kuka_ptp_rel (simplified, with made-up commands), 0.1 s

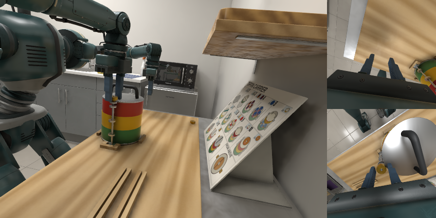R joints 110 30 -98 106 -73 88 -89, 411 -81 1003, 0 0 -100, 28 96 0, 34. L joints 94 63 -87 107 93 -96 -126, 435 302 963, 0 0 -100, 17 -99 0, 41. Torso joints 352. Base. Camera 650 -600 1127, -14 96 -26, 98 18 11

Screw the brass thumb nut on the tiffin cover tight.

R: PTP_REL {A1 -0.98, A2 -0.01, A3 1.25, A4 -0.21, A5 -0.44, A6 0.96, A7 -10.68}
